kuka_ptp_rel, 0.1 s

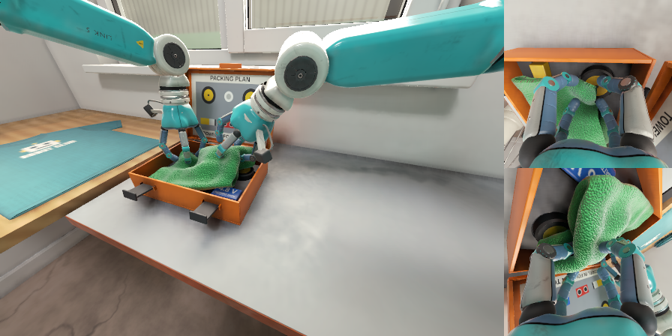R joints 74 29 -77 91 60 -45 24, 512 50 90, 33 55 -77, 39 66 64, 46, tips 0 -29 123, 30 0 123, 0 30 123, -30 0 123. L joints 83 33 -89 62 -81 75 68, 552 170 51, -9 0 -100, 91 41 -8, 40, tips 0 27 123, 27 0 123, 0 -27 123, -27 0 123. Torso joints 390. Base. Head 0 33. Camera 167 0 262, 84 0 -55, 0 -100 0

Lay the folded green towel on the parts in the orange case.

R: PTP_REL {A1 -0.07, A2 0.21, A3 0.02, A4 0.28, A5 -0.06, A6 -0.04, A7 0.06}
R: GRIP(36.8)
R: SET_thumb({thumb_x 0.0, thumb_y 1.5, thumb_z 0.0})
R: SET_index({index_x -1.4, index_y 0.0, index_z 0.0})
R: SET_middle({middle_x 0.0, middle_y -1.4, middle_z 0.0})
R: SET_ring({ring_x 1.4, ring_y 0.0, ring_z 0.0})
L: PTP_REL {A1 0.01, A2 0.12, A3 -0.01, A4 0.29, A5 -0.02, A6 -0.03, A7 0.17}
L: GRIP(30.9)
L: SET_thumb({thumb_x 0.0, thumb_y -1.4, thumb_z 0.0})
L: SET_index({index_x -1.3, index_y 0.0, index_z 0.0})
L: SET_middle({middle_x 0.0, middle_y 1.3, middle_z 0.0})
L: SET_ring({ring_x 1.3, ring_y 0.0, ring_z 0.0})
